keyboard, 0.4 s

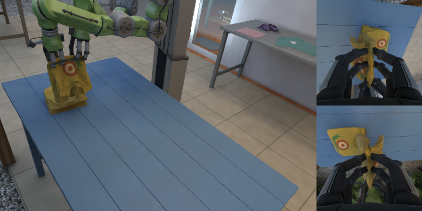R -323 501 1024, -14 96 -22, 65 -8 -76, 3, tips 18 -11 144, 18 8 144, -18 9 144, -18 -10 144. L -402 500 955, -9 97 22, -64 -23 74, 6, tips 19 12 145, 18 -9 143, -18 -8 143, -18 12 146. Base. Camera 775, 6 58 81, 99 -10 0

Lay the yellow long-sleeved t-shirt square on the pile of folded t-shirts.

R> d7 f8 s8 k2 x3 L> d5 f7 s8 i1 j1 x6
